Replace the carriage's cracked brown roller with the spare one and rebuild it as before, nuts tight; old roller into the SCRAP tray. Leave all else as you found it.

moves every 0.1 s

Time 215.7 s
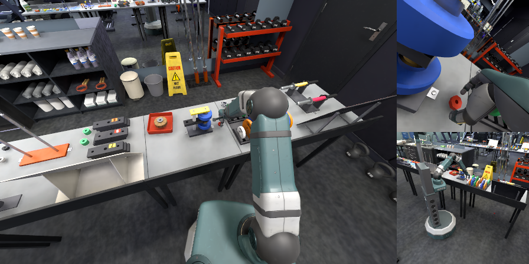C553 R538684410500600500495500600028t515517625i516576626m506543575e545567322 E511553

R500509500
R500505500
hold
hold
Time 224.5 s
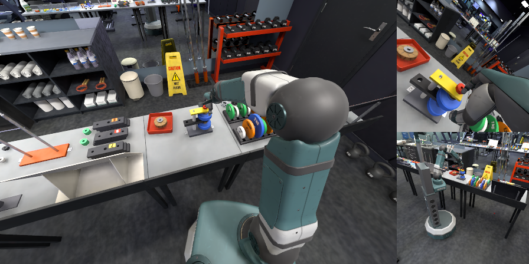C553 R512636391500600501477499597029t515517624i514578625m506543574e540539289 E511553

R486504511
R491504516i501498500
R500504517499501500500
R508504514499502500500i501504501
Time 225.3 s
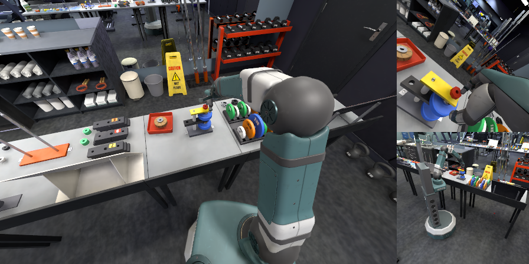C553 R514636396500600501479499598029t515517624i516578626m506543574e540541293 E511553

R501504483i499500500
R493504486498498500500i500496500
R487504493498497500500i501494500
R484504502499497500500i501493500
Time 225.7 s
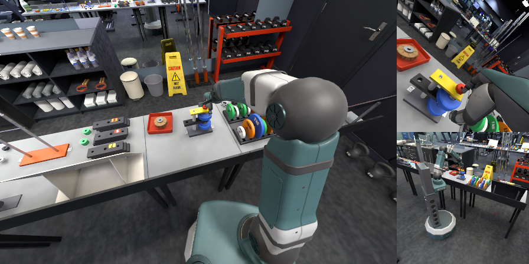C553 R512636391500600501477499597030t515517624i514581626m506543574e540540290 E511553

R486504510i502494500
R490504516i502495500
R498504516498501500500
R506504513499502500500i501502500
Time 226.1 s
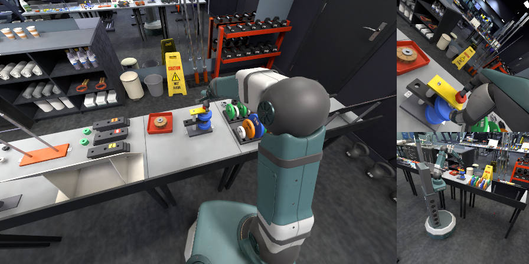C553 R510637397500600501477499597024t515517624i516569625m506543574e538542294 E511553

R512504506499502500500i500506501
R517504498499503500500i499508501
R515504489i499507501
R510504483i499506500
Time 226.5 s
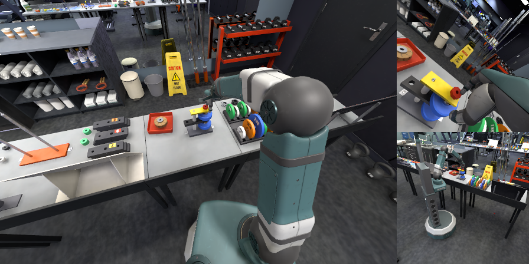C553 R514637396500600501480499598028t515517624i516577625m506543574e540541293 E511553

R501504483499499500500i499502500
R494504486499498500500
R487504493498497500500i500494500
R484504501498497500500i501493500
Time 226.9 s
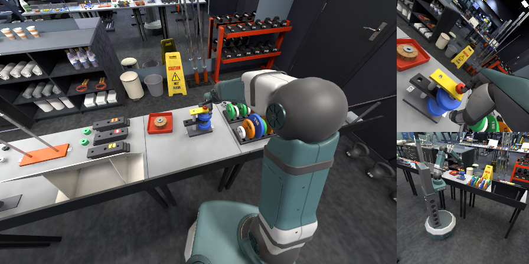C553 R512637391500600501477499597031t515517624i514582625m506543574e540540290 E511553

R486504511i502493500
R491504516i502495500
R498504516499500500500i502498501
R506504513499502500500
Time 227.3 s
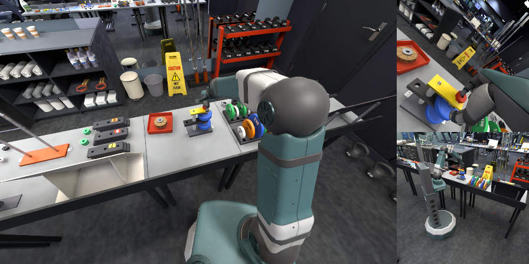C553 R510637397500600501476499597025t515517624i516569624m506543574e538542294 E511553

R512504506499503500500i500506501
R516504498499503500500i499508501
R515505489i499508501
R510505483i499506501
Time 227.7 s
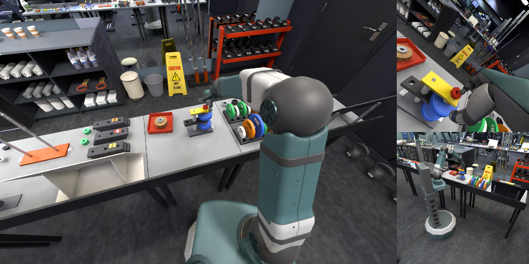C553 R514637396500600501479499598028t515517624i516577626m506543574e540541293 E511553

R501505483
R494505486498498500500
R487504493498497499500i501493500
R483504501498497499500i502491500
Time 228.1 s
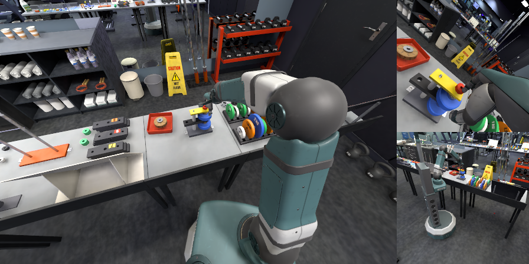C553 R512637391500600501477499597031t515517624i514583626m506543574e540540290 E511553

R486505510i502491499
R490504515i503491499
R496504516499500500500i503495500
R502503513500501500500
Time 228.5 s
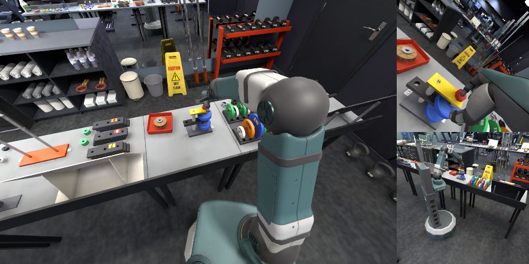C553 R510638397500600500477500597024t515517624i515568624m507543574e538542294 E511553

R508502505500502500500i501506501
R513502498499503500500i500511502
R515502491i499513502
R513502485i497512501
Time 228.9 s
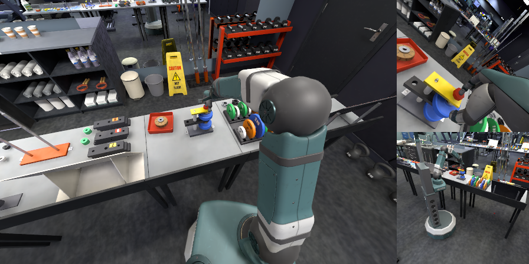C553 R514637396500600500479500598026t515517624i520573625m506543574e540542294 E511553

R508503484500500500500i495508500
R501503488
R494502495499499500500i495495500
R489502502499498500500i497491500
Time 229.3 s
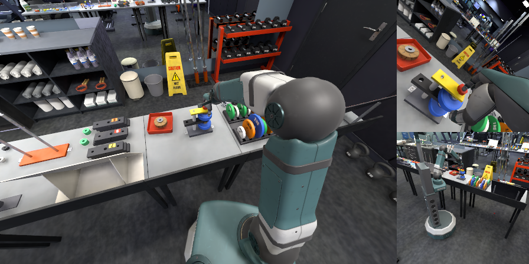C553 R512638391500600501477499597033t515517624i515586625m506543574e540540290 E511553

R490503511i499489500
R492503516i501491500
R496503514499501500500i501495500
R502502509499501500500
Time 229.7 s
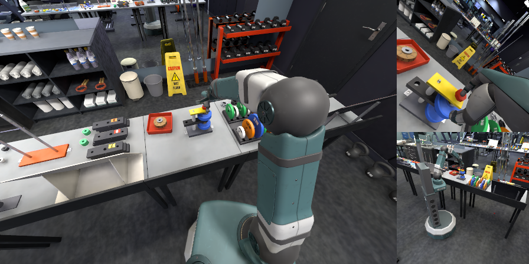C553 R510638396500600501477499597024t515517624i515569624m507543574e538542294 E511553

R503502505i500506501
Ri500509501
R501502502i499511502
R502502502500501500500i499513502
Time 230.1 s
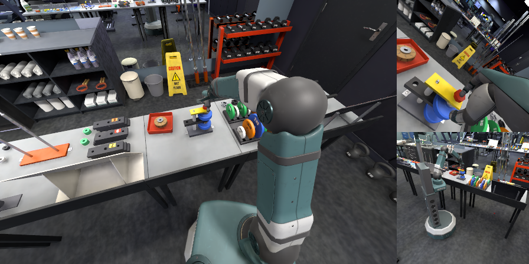C553 R511638397500600500477500597023t515517624i516567624m507543574e539543295 E511553

R503502502i499515502
R506502501i499517501
R510502499499502500500i498518501
R509498499i497518501
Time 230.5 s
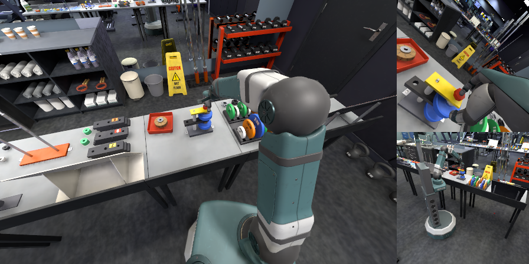C553 R513637396500600500478500598025t515517624i518572625m506543574e540542294 E511553

R507495501i497517500
R506495503i496515500
Ri496514499
Ri497503499
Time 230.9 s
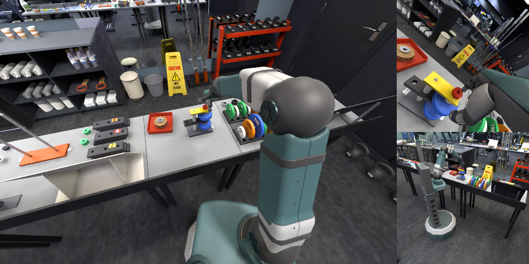C553 R513636396500600500479501598033t515517624i514587626m506543574e539542293 E511553

Ri500491500
R500499500i501490500
Ri501493500
hold
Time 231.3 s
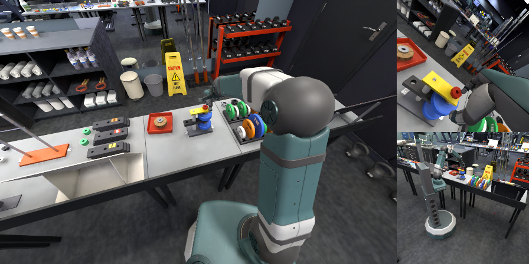C553 R514636396500600500479500598029t515517624i515578625m506543574e540542293 E511553

R499497501501499499500
R498494503501497498500
R497494504501493496500
R496497503502489493500
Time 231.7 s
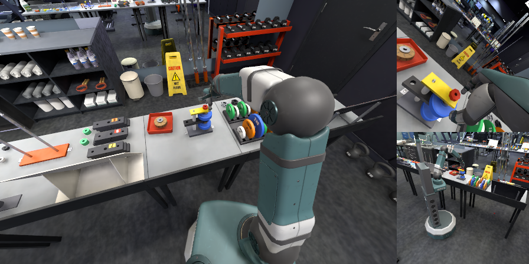C553 R513634397503600501474500597028t515517624i515577625m506543574e539542293 E511553

R496499503503487492500
R496500504503487491500
R496501505504487491500
R495502505504487491500
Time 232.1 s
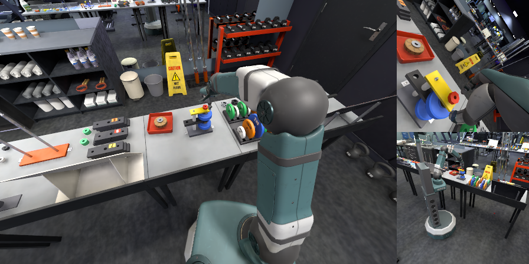C553 R512634399515599508456500590028t515517624i515577625m506543574e538542294 E511553

R495503504505487491500
R495505503506487492500
R496508502505490494500
R497511502503494496500
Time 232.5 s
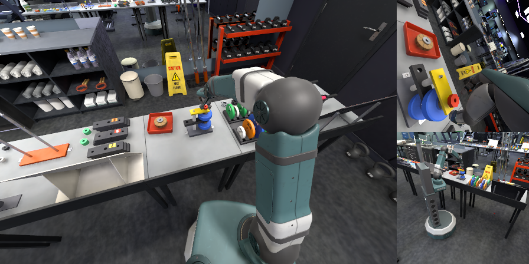C553 R510636401524595518440500580028t515517624i515577625m506543574e537543295 E511553

R498513502501497498500
R499513501
R500508500
hold
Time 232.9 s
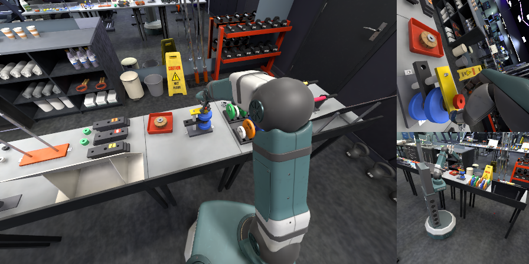C553 R510641402526595520438500579028t515517624i515577625m506543574e536545297 E511553

hold
Rt500502500i501497500
R500500500t500504500i501495500
Ri500495500
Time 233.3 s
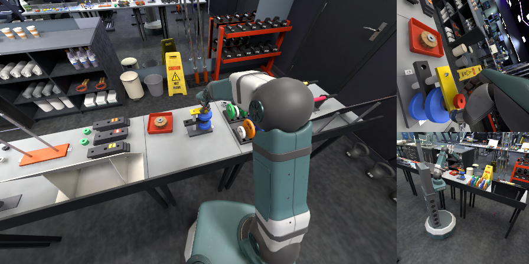C553 R510641402525595520438500579024t515519624i515573625m506543574e536545298 E511553

Rt500504500i500496500
Rt500504500i500496500
Rt500504500i500496500
Rt500504500i500496500
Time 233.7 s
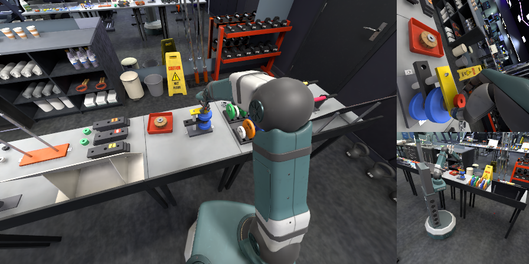C553 R510641402525595520438500579018t515524624i515569625m506543574e536545298 E511553

Rt500504500i500496500
Rt500504500i500501500
Rt500502499i500497499
Rt501514497i502485496m500500498
Rt502524492i504474491m500500497
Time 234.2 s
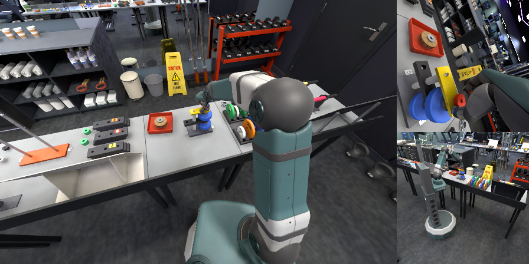C553 R510641402525595520438500579014t515526624i515568625m507543573e536545297 E511553

Rt503529489i505470488m500500497
Rm500500497
Rt503528489m500500497
Rm500500497
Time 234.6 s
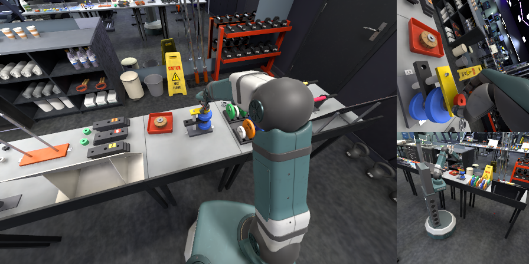C553 R510641402525595520438500579012t516528624i515566625m507543569e536545298 E511553

Rm500500497
hold
R501499501498504503500i505471488m500500497
R501499502495510507500
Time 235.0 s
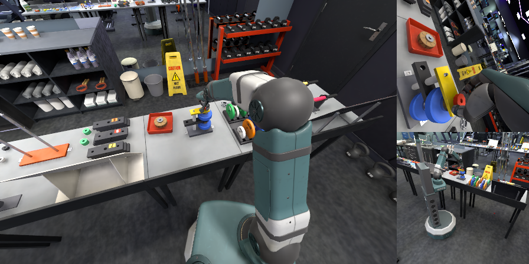C553 R510641402524596517442500581012t516528624i519566625m507543565e536545298 E511553

R501499502494513509500
R500500501494514509500m500501498
R500500500495514509500
R501499500496514510500t507529489m500501499
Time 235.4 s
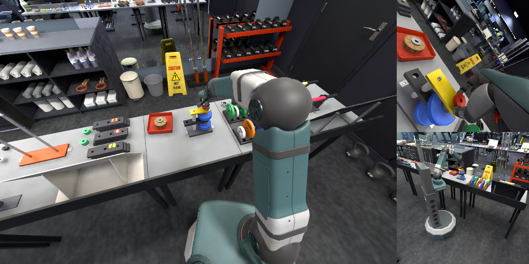C553 R510641402512599506459500591012t511528623i523565625m507544563e537546299 E511553

R501499500496514509500
R501499500496514509500t510529489i497472488
R501499500497514510500t511529489
R502499500498514510500
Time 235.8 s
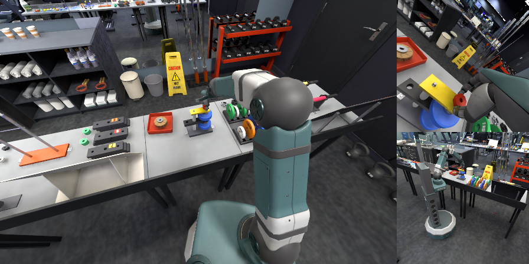C553 R510641402499600500479500598012t514528624i519566625m507545563e537546299 E511553

R502499500498514510500
R502500500499514510500
R502500500499514510500
R502499499500514511500
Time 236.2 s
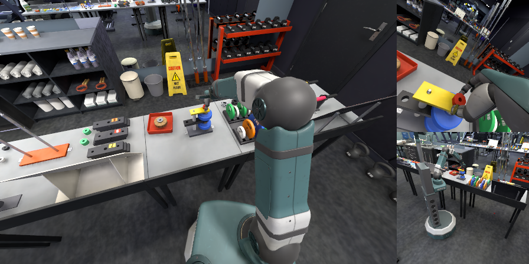C553 R511641402484599500500500600013t517528624i518565625m507545563e538545299 E511553

R501499499500514511500
R501500499501514511500
R501499499501509508500t506529489i502472488
hold
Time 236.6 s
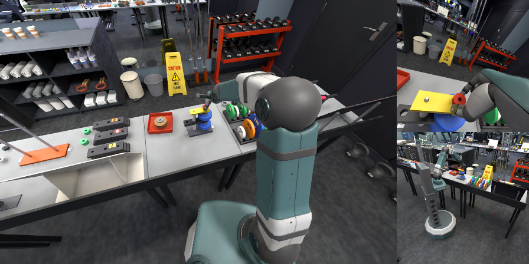C553 R511641402472596504516500599012t520528624i515565625m507545563e539544297 E511553

R500499500
R500499500500500500500i505473490
hold
R499499499501504504500t501529489
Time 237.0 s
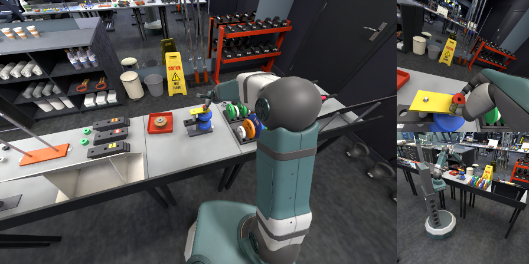C553 R511641402472596505516500599012t521528624i516565625m507545563e539544298 E511553

R500499499502509508500
R500499498502511511500
R501500498502512511500
R501500498503512512500t501529489i503472488
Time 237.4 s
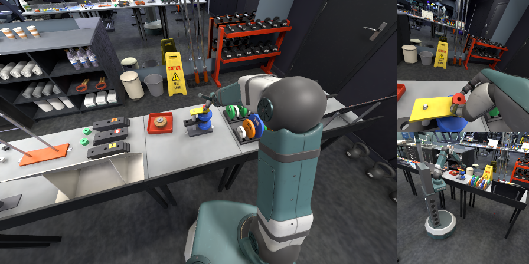C553 R511641402459590514532500595012t519528624i517565625m507545563e540543296 E511553

R501500498505512513500
R500500499505510511500
R500500500504508509500t505529489i493471486
R500500500504506508500t508528489i492471486
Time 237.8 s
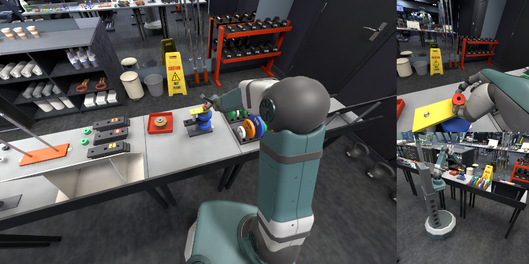C553 R511641402449582525545501589011t515528624i523565626m507545563e540543295 E511553

R501500500505506508500
Rt509529489i500472488
R502501498501501502500t507530488i504474489
Rt505531488i504476490
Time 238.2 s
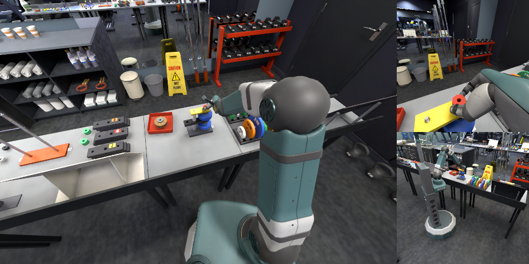C553 R511641402445578531549499587013t520526624i515564624m507545563e541543295 E511553

hold
Rt503527490i504479492
R500499498498499498500t501512497i501491498
R499498498496497496500t500499500i500501500
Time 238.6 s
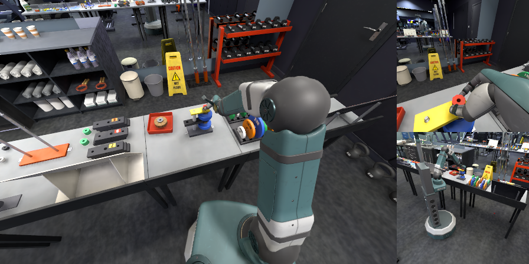C553 R511641402446579530547499588014t520526625i515564625m507545563e541543295 E511553

R499498499495495493500t500498500i500503500
R499498499495493492500t500496500i500504500
R498498500496493491500t498490499i500511500m500499504
R497498501496493492500t497492500i500511501m500498507
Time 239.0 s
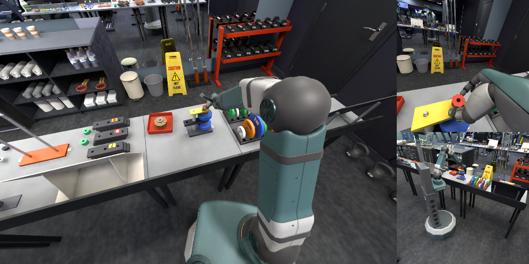C553 R511640402454586520539500592025t519519624i515573625m507544565e540543295 E511553

R498499500497495495500t497496500i500506501m500498507
R499500500499498498500t497500500i500501500m500500506
R500500500m499501504
Rm499501503
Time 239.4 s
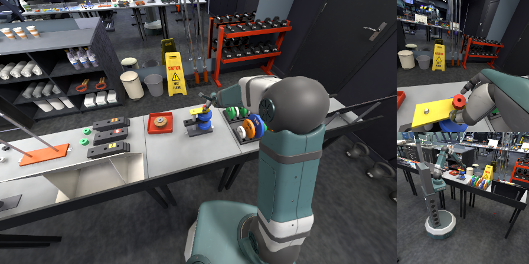C553 R510640402456588517536500593028t516517624i515576625m506543573e540543295 E511553

hold
Rm500500501
R500497500
R500491499
R501487499500498498500
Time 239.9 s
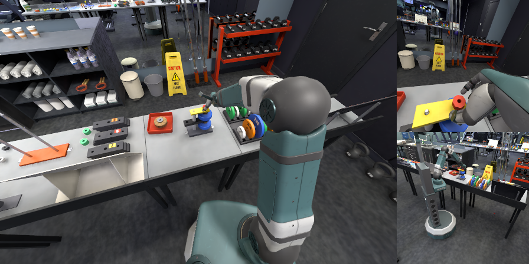C553 R510639401456588517536500593028t515517624i515576625m506543574e540542294 E511553

R501489499498495495500
R500494499497492492500
R499497499497489490500
R499498498497488489500
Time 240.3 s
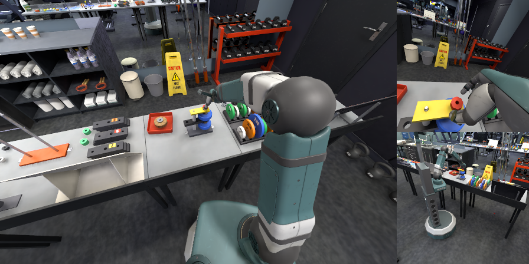C553 R511636401464593510526500597028t515517624i515576625m506543574e540542293 E511553

R500498497497487489500
R499499497498487489500
R499500497499486489500
R499500497500486489500
